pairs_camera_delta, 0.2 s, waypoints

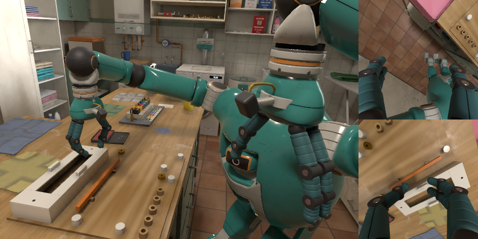R -246 76 664, -4 93 37, -64 27 -72, 37, tips 0 -27 145, 12 27 147, -12 26 146. L 131 80 340, -5 93 36, -46 -34 82, 126, tips 0 75 145, 12 -74 147, -12 -74 147. Base. Camera 485, 5 -93 -36

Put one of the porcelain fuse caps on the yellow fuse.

R: position x=-4 y=+25 z=-59 rotation rx=-0.1 ry=-3.9 rz=-1.1 grip=+1 thumb thumb_x=+0 thumb_y=+0 thumb_z=+0 index index_x=+0 index_y=+1 index_z=+0 middle middle_x=+0 middle_y=+0 middle_z=+0 | L: position x=+0 y=+0 z=+0 rotation rx=+0.1 ry=+0.0 rz=+0.0 | base forward=+0 left=+0 turn_left=+0.0
